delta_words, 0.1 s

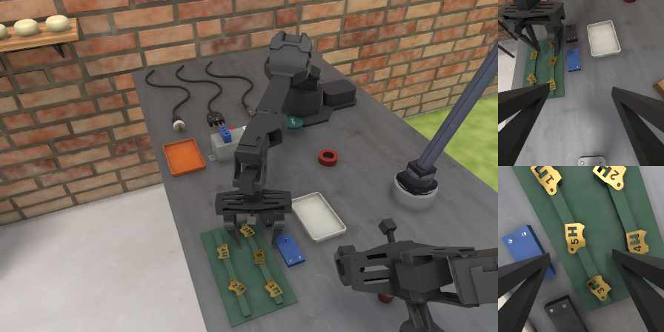R -1 606 459, 3 98 -19, -100 3 2, 66. L 160 481 323, -29 74 61, 96 20 22, 66. Camera 648, -2 66 75, 100 2 0

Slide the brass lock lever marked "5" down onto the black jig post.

R down 2 tipaway 0 close 4 L right 0
